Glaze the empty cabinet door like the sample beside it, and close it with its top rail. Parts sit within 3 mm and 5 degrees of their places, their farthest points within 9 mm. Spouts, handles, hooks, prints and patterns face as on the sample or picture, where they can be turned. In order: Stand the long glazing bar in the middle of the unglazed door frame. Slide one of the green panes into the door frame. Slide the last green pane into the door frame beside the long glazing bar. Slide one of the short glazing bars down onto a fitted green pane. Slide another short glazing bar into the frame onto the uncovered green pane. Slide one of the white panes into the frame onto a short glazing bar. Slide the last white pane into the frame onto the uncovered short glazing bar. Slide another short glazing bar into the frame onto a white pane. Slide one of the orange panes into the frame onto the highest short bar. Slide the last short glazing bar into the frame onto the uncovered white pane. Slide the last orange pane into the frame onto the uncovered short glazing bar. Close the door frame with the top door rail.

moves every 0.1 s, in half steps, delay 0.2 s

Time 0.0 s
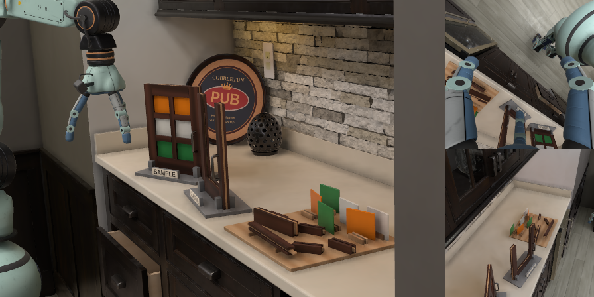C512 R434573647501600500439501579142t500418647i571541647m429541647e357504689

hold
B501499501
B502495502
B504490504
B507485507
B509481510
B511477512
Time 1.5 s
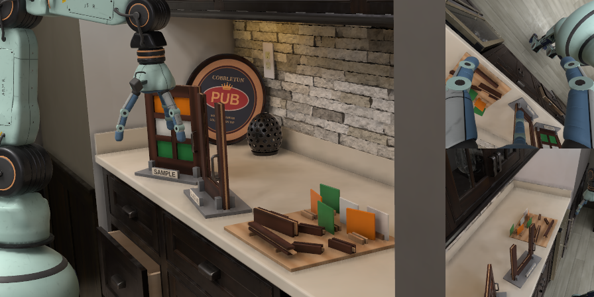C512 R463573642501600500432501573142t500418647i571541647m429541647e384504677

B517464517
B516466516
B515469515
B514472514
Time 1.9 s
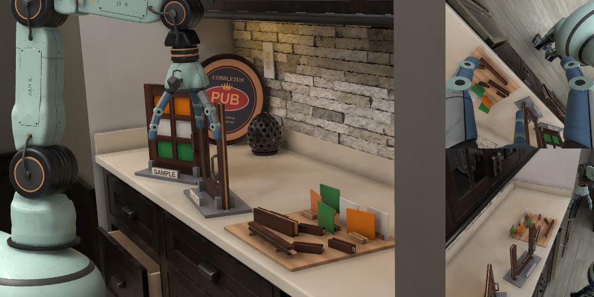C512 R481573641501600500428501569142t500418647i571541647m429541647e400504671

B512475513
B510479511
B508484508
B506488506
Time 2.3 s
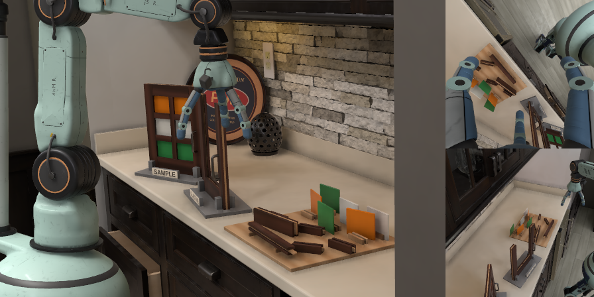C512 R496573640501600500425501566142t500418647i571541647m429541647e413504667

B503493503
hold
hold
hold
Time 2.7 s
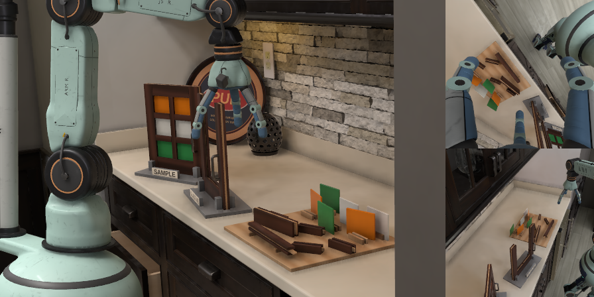C512 R502573640501600500424501565142t500418647i571541647m429541647e419504666

hold
hold
hold
hold
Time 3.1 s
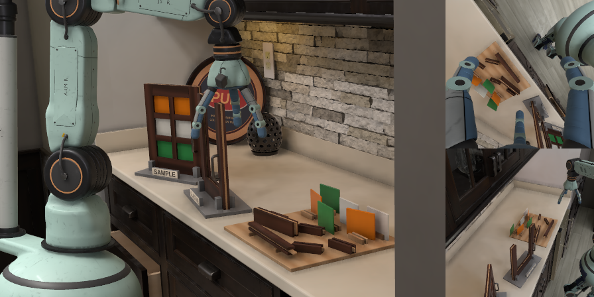C512 R502573640501600500424501565142t500418647i571541647m429541647e419504666

R501504502500502500500t500501500i499500500m501500500
R510524511500514500500t500512500i490494500m510494500
R516548518500526500500
R522558521500532500500t500510499i491495499m509495499
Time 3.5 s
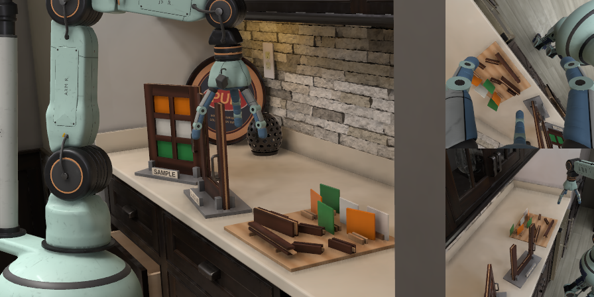C512 R502574640501600500425501566142t500419647i570540647m430540647e419504666

R523558524500534500500t500507499i491495499m509495499
R521556523500534500500t500506500i490495500m510495500
R523558524500534500500t500505500i490494500m510494500
R523556526500534500500t500506500i489494500m511494500
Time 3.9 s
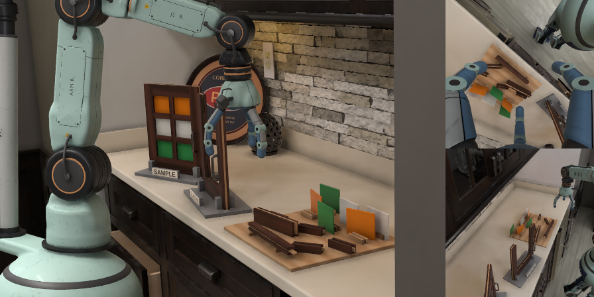C512 R507586645500600500443500582115t500433646i556533646m444533646e424504664

R525554526500534500500t500507500i490494500m510494500
R524554528500534498500t500508500i490494500m510494500
R526554529500532498500t500508500i490494500m510494500
R525554526500532500500t500509500i490494500m510494500
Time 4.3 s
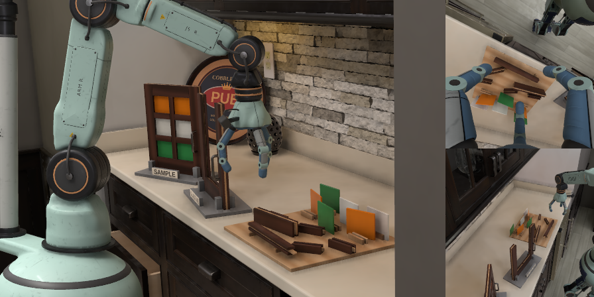C512 R512598651500600499466500594091t500441646i544526647m456526647e431505663

R522558521500534500500t500509500i490494500m510494500
R516560518500534498500t500511500i490494500m510494500
R513562515500534498500t500512500i496497500m504497500
R509558512500530500500t500512500i496497500m504497500
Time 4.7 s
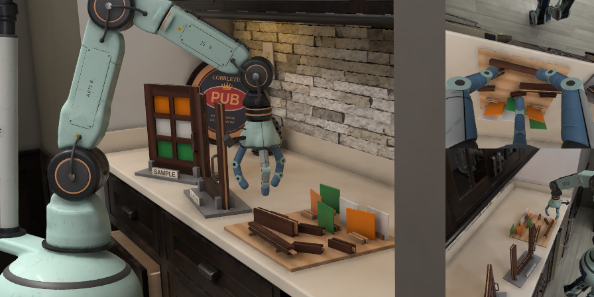C512 R518611656500600499491501600066t500452647i532519647m468519647e440507663

R510550509502526500500t500512500
R505528505502516500500t500504499i491495498m509495498
R500510502t500504500i499500500m501500500
Rt500506499i493496498m507496498
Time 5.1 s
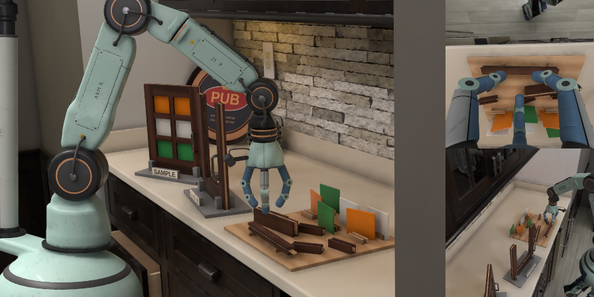C512 R520623659499600500512500599047t500467647i527515647m473515647e448510664

Rt500513497i487493495m513493495
Rt500500501i503502501m498502501
Rt500496501i507504502m493504502
hold
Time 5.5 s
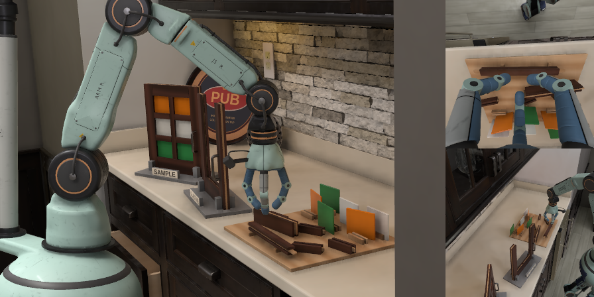C512 R520623659500600500513500599026t500476645i517510644m483510644e449511664

hold
hold
hold
hold
hold
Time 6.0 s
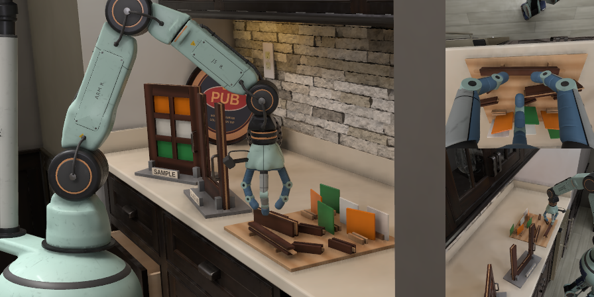C512 R520623659500600500513500599044t500470646i526515646m474515646e449511664

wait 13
R502534500
R501568502
R503572503
R501560502
R500546500
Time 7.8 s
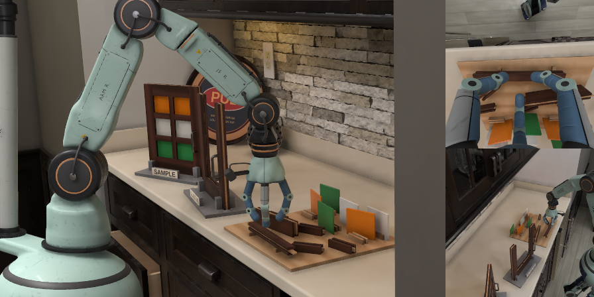C512 R520632659499600500513500599044t500470646i526515646m474515646e454513664

R500534500
R500518500
hold
R498500500
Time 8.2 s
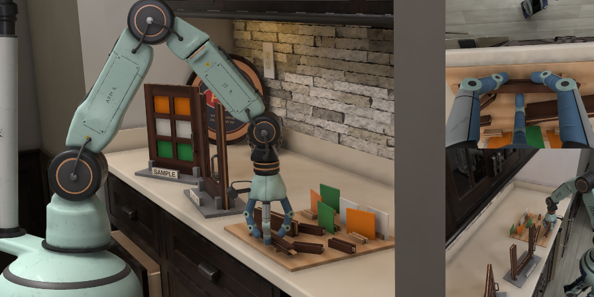C512 R520642659499600500513500599044t500470646i526515646m474515646e460516664

Rt500505500i495497500m505497500
R500500500t500511500i490494500m510494500
Rt500511500i490494500m510494500
Rt500502500i497498499m503498499
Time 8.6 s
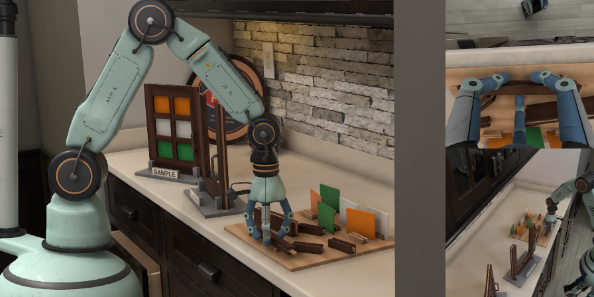C512 R520642659500600500513500599040t500472646i524514647m476514647e461516664

Rt500504498i493496497m507496497
Rt500505497m508496496
Rt500505498i493497497
Rt500504499
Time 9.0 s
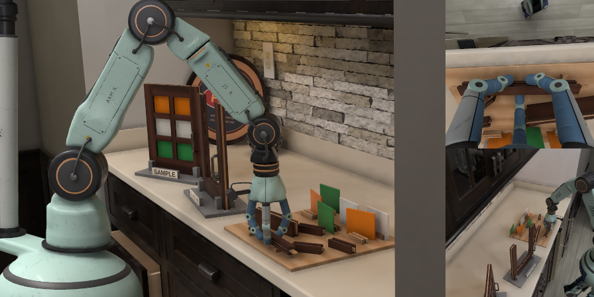C512 R520642659500600500513500599024t500480646i517509645m482510646e461516664

hold
hold
R500486500
R500472500
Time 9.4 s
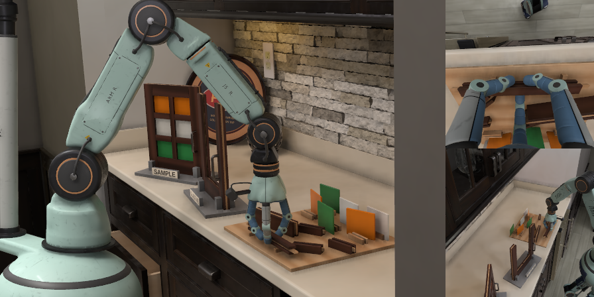C512 R520642659500600500513500599021t500482645i515507645m482511646e461516664

R500464500
R500466500
R502480500m507495497
hold
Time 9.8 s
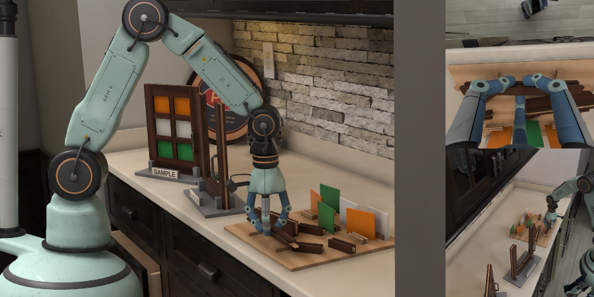C512 R520636659500600500513500599020t500483645i515506644m482511646e458515664

Ri497501500
hold
hold
hold
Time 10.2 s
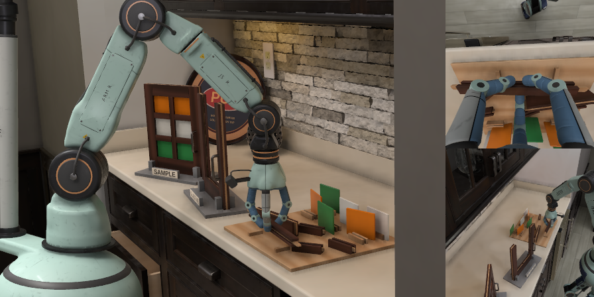C512 R520634659500600500513500599020t500483645i514505644m482511646e456514664

hold
R487476522495492486500i497502499
R473454545489484475500
R463446555486480470500
R463450555486480470500
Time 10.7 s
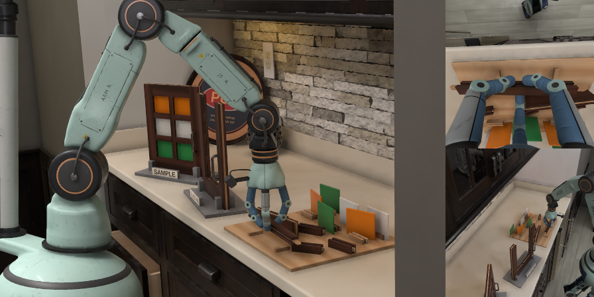C512 R520633661503600499511501599020t500483645i514505644m482511646e453512665

R463454553488480471500
R461456553488480473500
R457458554488480473500
R455460553488480473500
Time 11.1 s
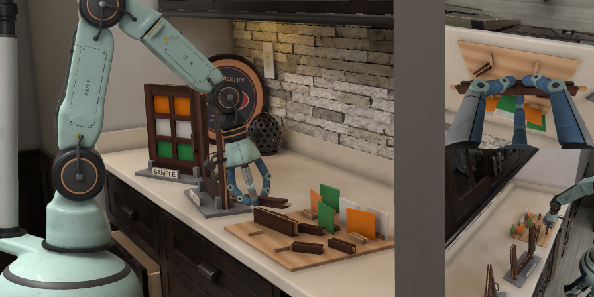C512 R513621673527596491497510599020t500483645i514505644m482511646e430505667

R455462553488480473500
R455466553488480473500
R453468553488480471500
R452468555486480470500
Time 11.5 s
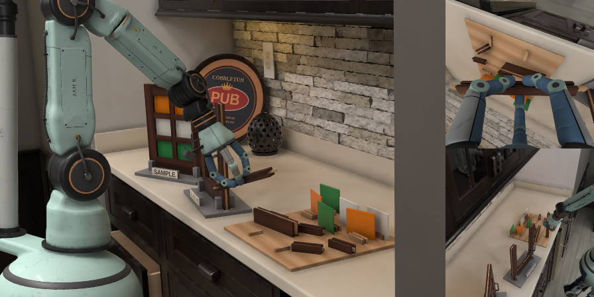C512 R503612685548587488486522597020t500483645i514505644m482511646e414503660

R454468557488480471500
R456470557488480473500
R456472557488480473500
R457474560488480471500
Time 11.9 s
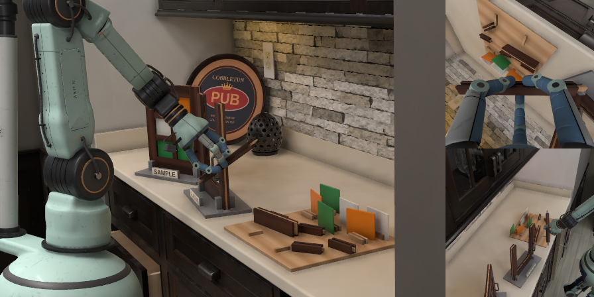C512 R493605697568573489478535591020t500483645i514506644m482511646e411503651

R459476562488480471500
R459480562488480473500
R459482562488480471500
R460482565488480471500
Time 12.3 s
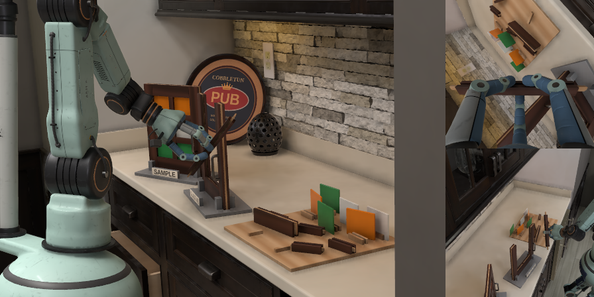C512 R484598710583555494474548584020t500483645i514506644m482511646e418503653

R464486568486480470500
R468490568486480470500
R473494572488480471500
R480496576488478471500
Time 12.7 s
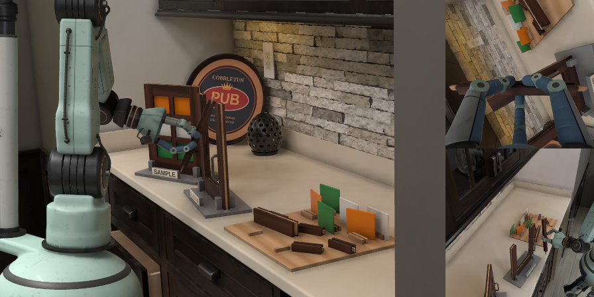C512 R476594724593536502475562574020t500483645i514506644m482511646e422504668

R492506576486478472500
R505512575486480470500
R521522567488480471500i496502499
R536530558488480473500
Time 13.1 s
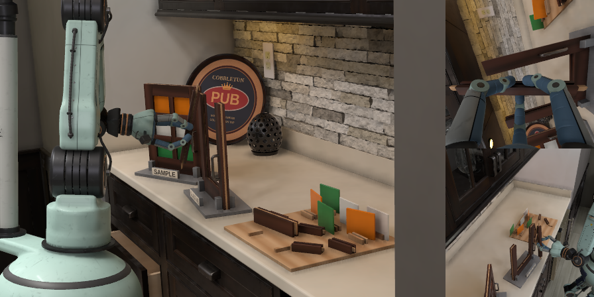C512 R471593741598516515479574564020t500483645i514506644m482511646e420509687

R544536541489482475500
R544534525491484477500i497501499
R526522510495490486500
hold
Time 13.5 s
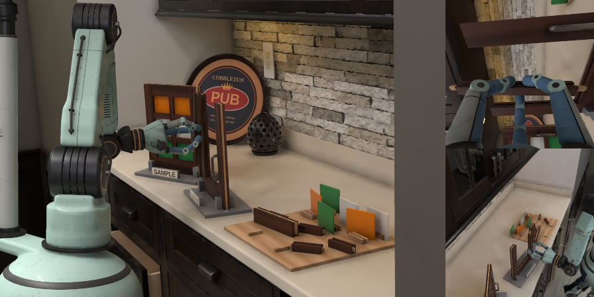C512 R478598754596497527487583555020t500483645i514506644m482511646e423519707

hold
hold
hold
hold
